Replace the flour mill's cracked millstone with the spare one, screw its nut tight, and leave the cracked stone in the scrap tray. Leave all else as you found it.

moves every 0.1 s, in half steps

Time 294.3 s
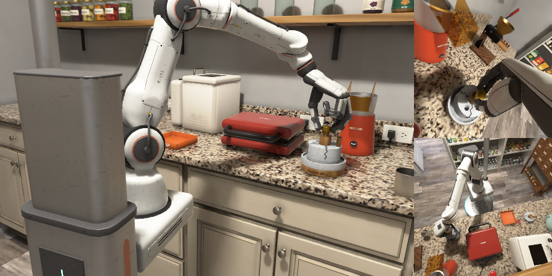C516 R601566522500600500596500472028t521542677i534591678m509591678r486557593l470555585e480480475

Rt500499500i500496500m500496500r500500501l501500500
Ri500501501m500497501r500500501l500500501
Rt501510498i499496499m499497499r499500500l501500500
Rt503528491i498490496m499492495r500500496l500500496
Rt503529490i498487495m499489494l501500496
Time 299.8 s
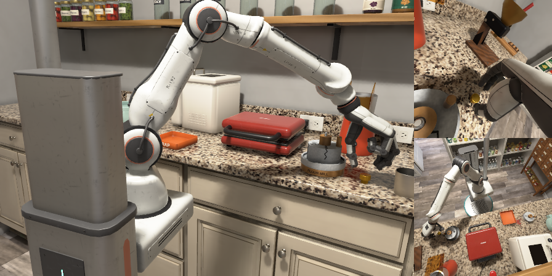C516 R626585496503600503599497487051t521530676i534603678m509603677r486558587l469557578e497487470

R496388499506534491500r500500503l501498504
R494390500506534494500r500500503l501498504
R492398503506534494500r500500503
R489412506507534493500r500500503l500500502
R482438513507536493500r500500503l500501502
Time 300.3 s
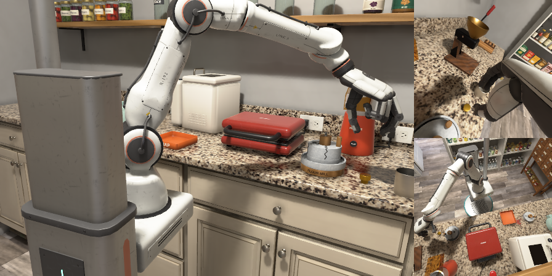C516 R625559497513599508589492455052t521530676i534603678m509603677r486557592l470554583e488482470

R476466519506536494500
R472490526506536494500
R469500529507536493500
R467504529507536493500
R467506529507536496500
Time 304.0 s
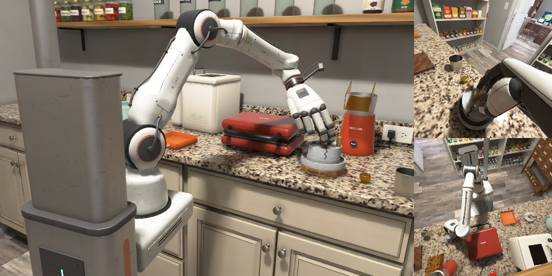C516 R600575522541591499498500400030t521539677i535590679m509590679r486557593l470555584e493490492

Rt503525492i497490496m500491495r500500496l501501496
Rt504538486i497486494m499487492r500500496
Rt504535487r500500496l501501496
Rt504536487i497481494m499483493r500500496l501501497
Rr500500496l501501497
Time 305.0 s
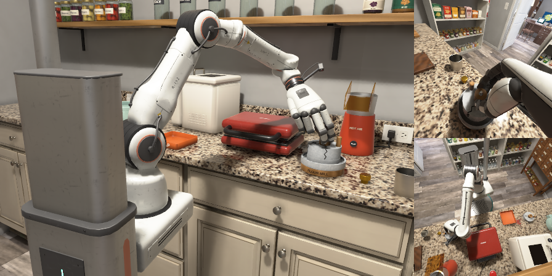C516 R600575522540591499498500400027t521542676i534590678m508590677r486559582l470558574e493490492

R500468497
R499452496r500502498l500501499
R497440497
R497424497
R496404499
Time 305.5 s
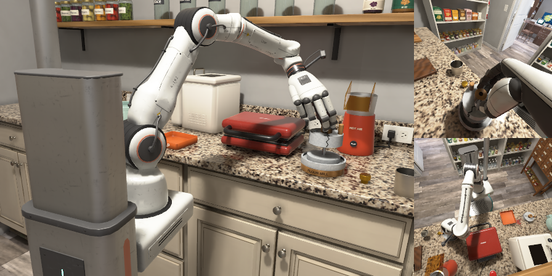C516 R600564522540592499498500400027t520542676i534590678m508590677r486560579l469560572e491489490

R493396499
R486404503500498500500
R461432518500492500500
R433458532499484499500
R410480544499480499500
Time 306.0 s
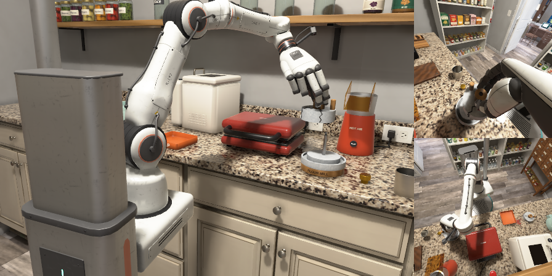C516 R590544527540591502507500400027t520542676i534590678m508591677r486560579l469560572e484485487

R402492547501480499500
R400500548500478500500
R403498545500478500500
R403496545501478501500
R403496545500478503500
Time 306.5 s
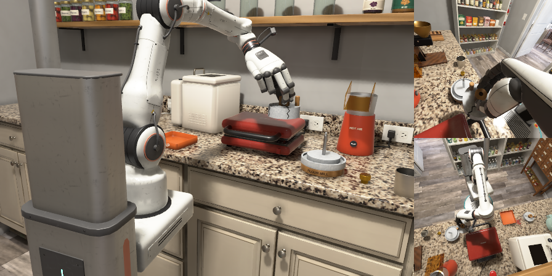C516 R567544540540591510525500403027t520542676i534590678m508591677r486560579l469560572e468478479

R402498547500478503500
R402498547501478501500
R403496545501478501500
R405496547500478503500
R405498547500480503500
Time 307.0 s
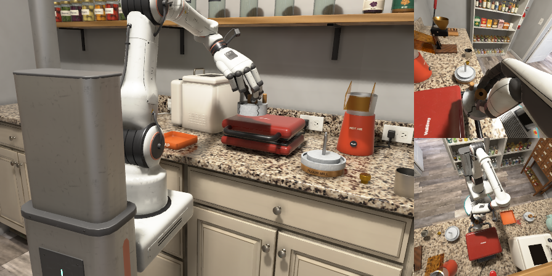C516 R540545553537591517544499410027t520542676i534590678m508591677r486560579l469560572e460476474

R403498548501478501500
R403498548501478501500
R405496547501478501500
R405496547500478503500
R407496547501478504500
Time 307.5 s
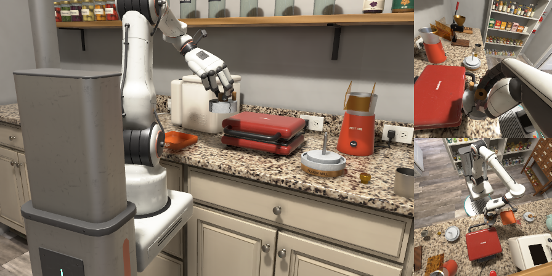C516 R511546569532591525563499422027t520542676i534590678m508591677r486560579l469560572e456476473

R406498548503476503500
R406498548501476501500
R406496548500476503500t507536487r499501500
R407496547500478503500
R407496547501478501500
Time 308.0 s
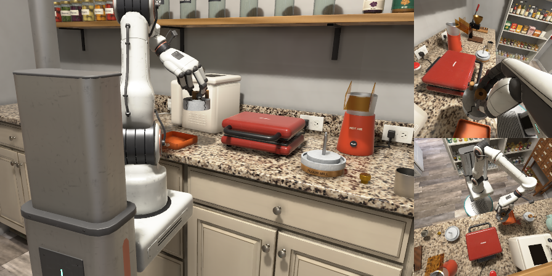C516 R488547581527591530576499435027t521542676i534590678m508590677r485561580l469560572e453477477

R406498548501476501500
R407504550503476503500
R414520545503480503500
R438550532501484501500
R461578520501488501500
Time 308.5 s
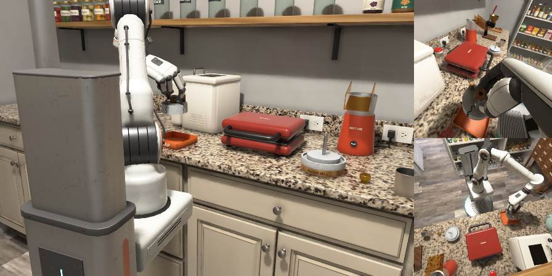C516 R463556594521591535587499451027t521542676i534590678m508590677r485561580l469560572e447479485

R485590507
R496580499
R501560496
R501538496
R503514497
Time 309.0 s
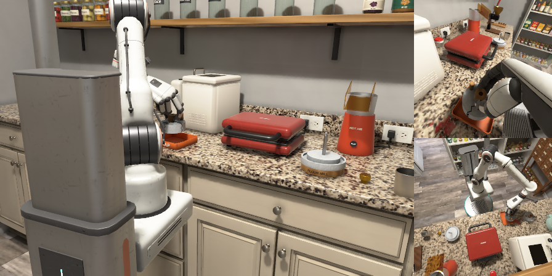C516 R462574595520591536588500453027t521542676i534590678m508590677r485561580l469560572e445481490

hold
R501492496
hold
hold
hold
R504492496t504536487m500484494
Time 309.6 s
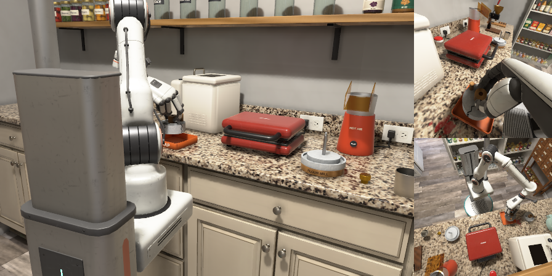C516 R462575595519591536588500453027t521542676i534590678m508590677r485561580l469560572e445481491

hold
hold
R501492496
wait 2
R503514494
R504538493
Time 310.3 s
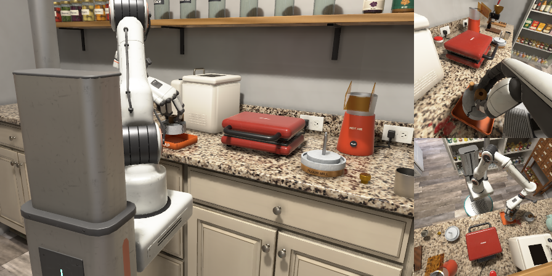C516 R462576595519591536588500453027t520542676i534590678m508591677r485561580l469560572e446481491

R504550493
R503544491
R503530491
R501516493
R500504497
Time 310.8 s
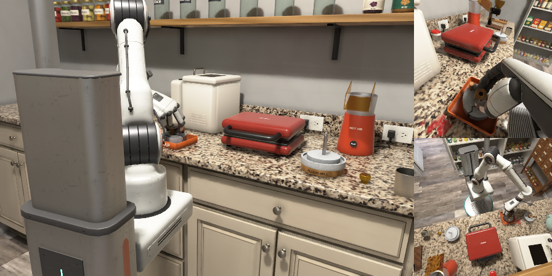C516 R463588594519591536588500453027t520542676i534590678m508591677r485561580l469560572e445483494

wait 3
R501494496
hold
R501494499
hold
R501494496500500500500
hold
hold
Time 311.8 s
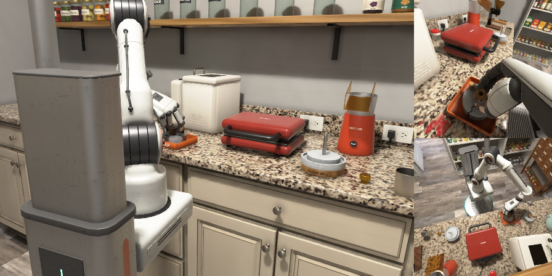C516 R463588594519592535588499453027t520542676i534590678m508591677r485561580l469560572e444483494

hold
hold
R500494497500500500500
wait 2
R503496497t505529491i497484495m500486495r501500499l499500500
R504504499503498500500t502511497i499494498m500495498r501500500
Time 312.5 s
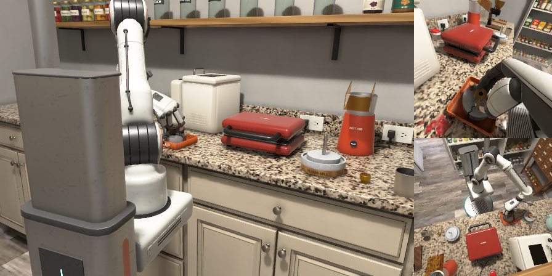C516 R463588594519592535588499453027t520542676i534590678m508591677r486561579l468560572e444483495

Rt500499500i500501500m500501500
R501500499501498501500t500499500
R501482499t500499500i500502500m500502500
R500456500t500498500i500502500m500502500r499500500l501500500
R487432510500496500500t500495500i500505500m500505500r499499501l501499501
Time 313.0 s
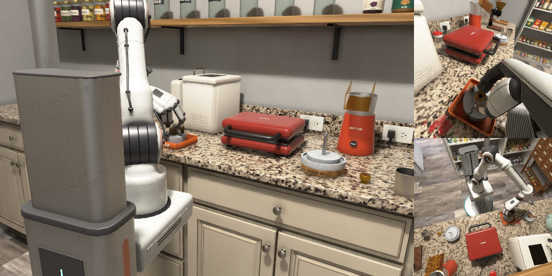C516 R463584594518591536589500454033t520539676i534593678m508594677r486561580l468560572e445482492

R474424524500488500500t501490500i500510500m500511500r499500505l501500502
R458440537500478500500m500508500r500498505l501498504
R450458549501470499500m501505500r500498509l502497508
R446474553501464499500r500498508l501498505
R444486552501464501500r500501505
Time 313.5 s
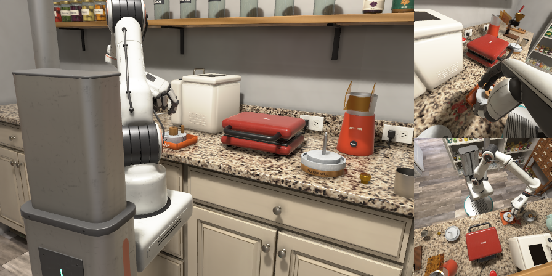C516 R449570607509591540598500478052t521529676i534603678m509603678r486558590l469556580e444481491

R447494552503464503500r500500503l500500502
R449498550504464501500r500499502
R449498550503464500500r500499502l501500502
R446498550503464500500r500499502l501500502
R443502553501464501500l501500502
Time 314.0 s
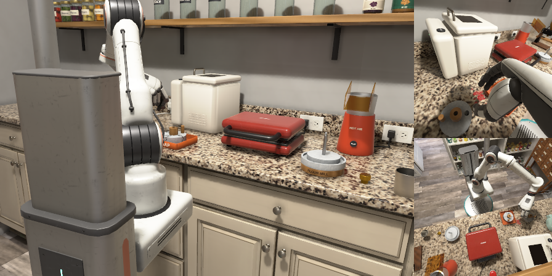C516 R434569622496591541599500510053t521529676i534603678m509603678r486557593l470556583e441483494

R443504553503466503500
R449514550503472503500l500499501
R455524543501480501500
R467526532503488500500
R480522517
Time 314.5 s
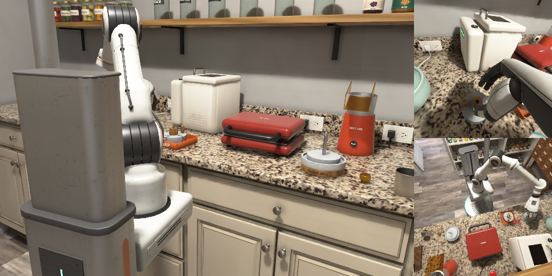C516 R422574633488591540596500529053t521529676i534603678m509603678r486557594l469555584e437487501

R492512506
hold
hold
hold
R503516497
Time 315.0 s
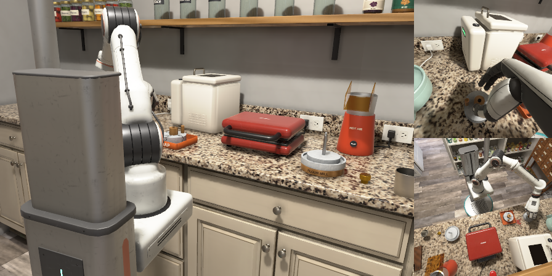C516 R421576634488591541596500529053t521529676i534603678m509603678r486557594l469555584e437488503

R503534497
R503546497
R504546496499500501500
R504540496
R504526496
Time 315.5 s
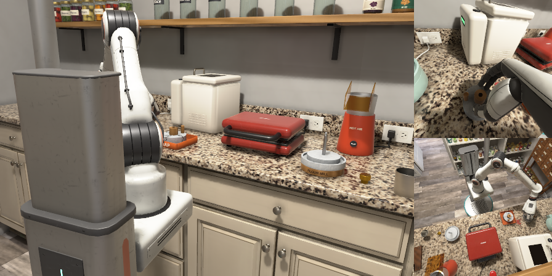C516 R421587634487591540596501529053t521529676i534603678m509603678r486557594l469555584e436490506

R503512497
hold
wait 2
Rt500504500i500495500m500495500
Rt500510500i500489500m500489500
Rt500510500i500488500m500489500
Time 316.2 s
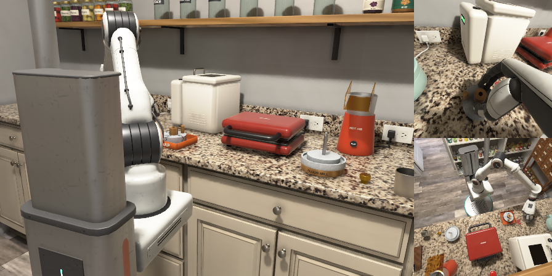C516 R421589634487591540596501529044t521533676i534598678m509598678r486557594l469555584e435490506

Rt500509500i500488500m500489500
Rt500508500i500499500m500490500
Rt500502499i499497499m500498499l501500500
Rt502517495i498490497m499493496r500500496l501501498
Rt503531489i497482494m499486492l501501496
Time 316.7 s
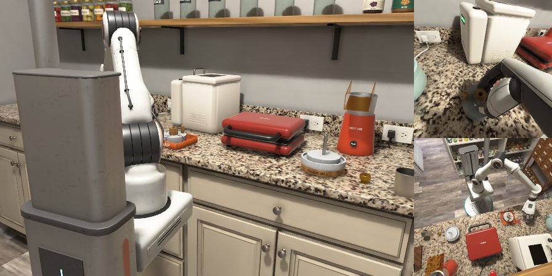C516 R421589634487591540596500529029t521541676i534591678m509591677r486557592l470556583e435491506

R500498497t503527491i498485495m499487494r500500496
Rt502525493i498485496m499487496r500500496l501501496
Rr500500496l501501497
Rm500488496r500501496l501501497
Rr500501496l500501497
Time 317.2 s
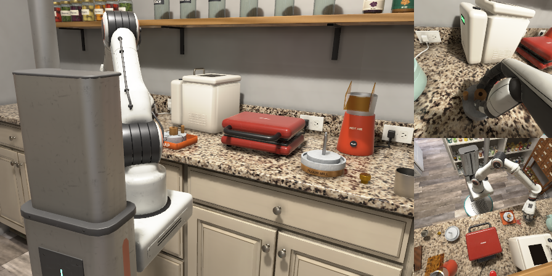C516 R421589634488591540596500529027t521541676i535590678m508590677r486557586l470557577e435491506

R501486499
R500468500t503528491i497483495m500487495r500501496l500501497
R503446500503502500500t504533489i496482494m499485494r500501496l500501497
R507428496503504500500t506536487i496480493m499483493l500501497
R514412488501512501500r499502498
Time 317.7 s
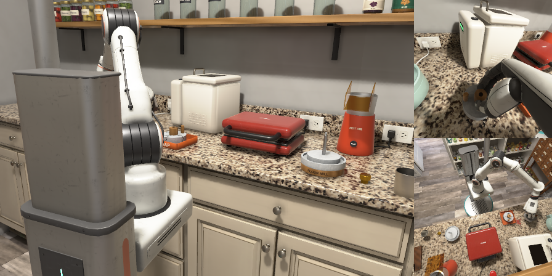C516 R422579634489591540596500526027t519541676i534590678m508589677r486559581l469559573e436489504

R521398484501518501500
R524388481500522500500t507536487r499502499
R528386480500524500500
R538396472500526500500
R557412461500524500500
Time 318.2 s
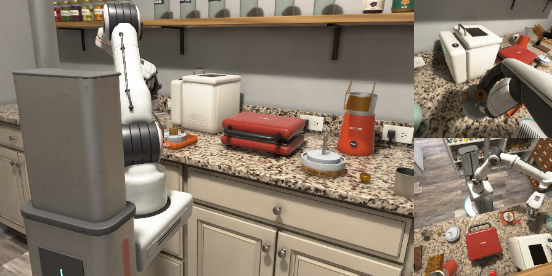C516 R431552628497591542600501505026t520541676i534590678m508589677r486560580l469559572e438486499

R576436451500522500500
R590466442501518499500
R595486436500516497500
R594492438499514499500
R595494436499514499500
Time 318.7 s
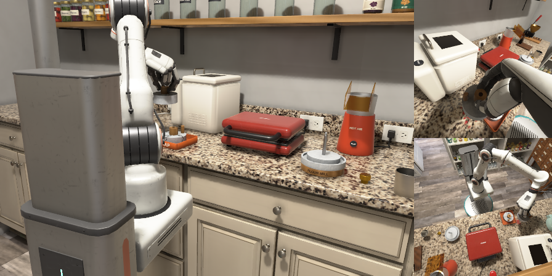C516 R455547613503591542599501490026t520541676i534590678m508589677r486560580l469559572e446480487

R595494436499514499500
R595494436501516499500
R594494438501516499500
R594494438499514499500
R596492435499514499500
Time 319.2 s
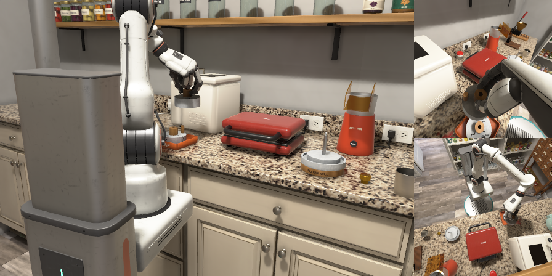C516 R478547599508591542598501479026t520541676i534590678m508589677r486560580l469559572e453476472

R595492436499516499500
R595494436499516499500
R592494436500514497500
R592494436500514497500
R594492438500516497500
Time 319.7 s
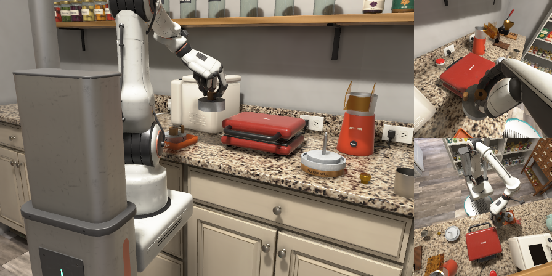C516 R504547582513591540594502467026t520541676i534590678m508589677r486560580l469559572e455475461

R597492438499516499500
R594494438499514499500t507536486i496479492m500485493r500501499
R594494438500514497500
R591494438500516497500
R592492439499516496500
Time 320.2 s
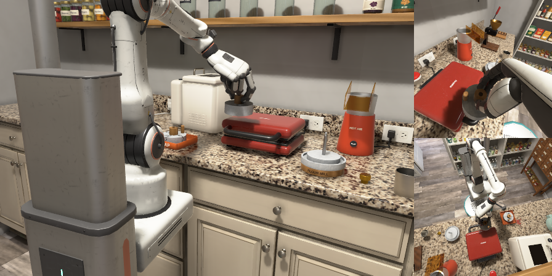C516 R532547564518591538588502453026t521542676i534590678m508589677r486561579l469559572e453475455

R592492439499514496500
R592494439500514497500
R592494439500516497500
R592492439500516497500
R592492439500514497500
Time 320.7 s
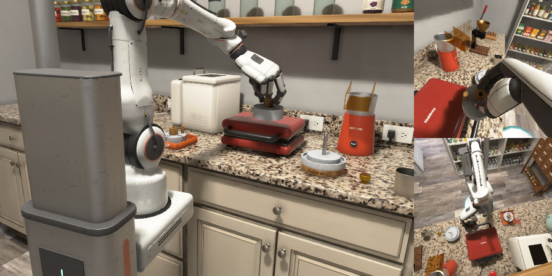C516 R555548550522591535583502444026t521542676i534590678m508589677r486561579l469559572e453475457

R594492438500514497500
R592492439500516497500
R595492439499516496500
R594494440497514497500
R592492439500514497500
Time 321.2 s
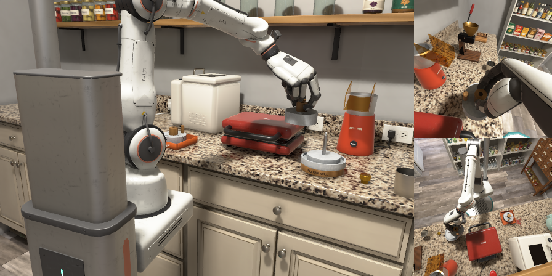C516 R581548533526591532575501434026t521542676i534590678m508589677r486561579l469559572e459475464

R590492442500514497500
R584494445499514496500
R560504461499510496500
R531516480500506497500
R508518494
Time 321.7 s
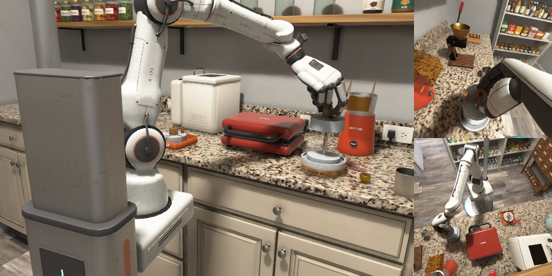C516 R601551521529591529568501427026t521542676i534590678m508589677r486561579l469559572e469477469

hold
R496494499
R496492499
hold
hold
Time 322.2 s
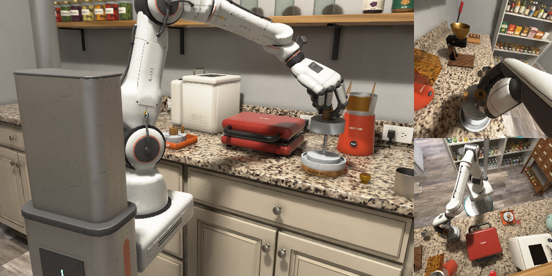C516 R601552521530591528568500427026t521542676i534590678m508589677r486561579l469559572e469477469

hold
R494492500
hold
hold
hold
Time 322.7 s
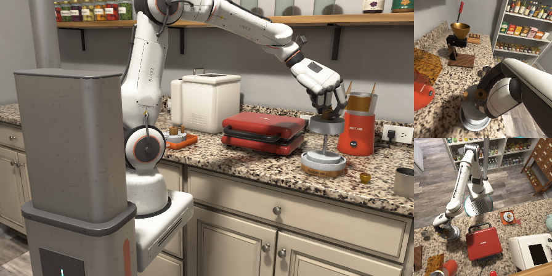C516 R600552522530591528568500427026t521542676i534590678m508589677r486561579l469559572e469477469

R497504494501500499500
R496516490
R496522493t506535487i496477492m500485494
R497520497
R497522500
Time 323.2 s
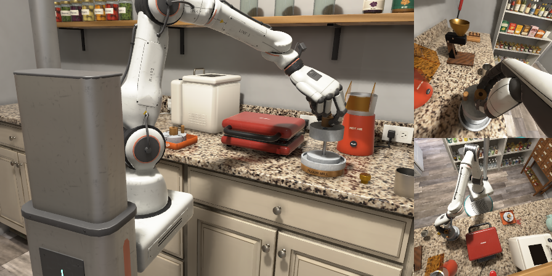C516 R600559521530591529568500427026t521542676i534590678m508589677r486561579l469559572e469477469

R496524499
R496534499
R497544497
R497546497
R497540497
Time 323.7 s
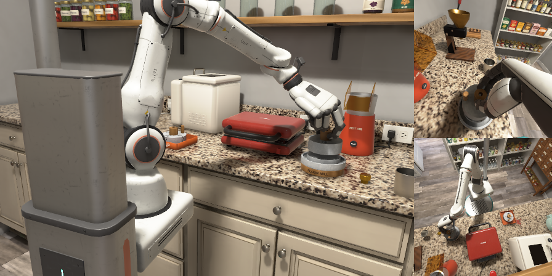C516 R600571521530591529568500427026t521542676i534590678m508589677r486561579l469559572e472477471

R496530499
R494520497
R496506496
R496502496
hold
hold
